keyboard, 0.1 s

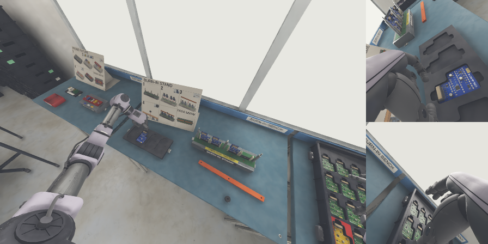R 609 496 53, 34 93 15, 41 -28 87, 96, tips 15 -12 123, 26 105 124, 5 106 125, -16 106 122, -40 102 103. L -276 688 465, 2 100 -1, -95 2 30, 24, tips 15 -19 109, 23 -73 110, 5 -43 74, -11 -40 66, -27 -37 60. Base. Camera 744, 0 80 60, 100 0 0

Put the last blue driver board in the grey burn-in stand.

B 0 -1 0.0
